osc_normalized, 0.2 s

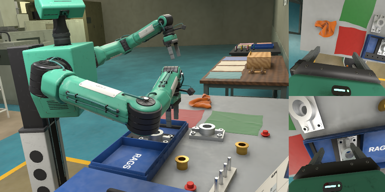R 522 -46 101, -2 -1 -100, -35 -94 1, 88. L 563 404 330, 24 -9 -97, -33 -94 0, 110. Base. Camera 507 -1120 526, -9 96 -27, 99 7 -7

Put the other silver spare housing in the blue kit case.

[0.222, 0.056, -0.016, -0.002, 0.000, 0.011, -0.65, 0.000, 0.000, 0.000, 0.000, 0.000, 0.000, -1.00, 0.000, 0.000, 0.000]
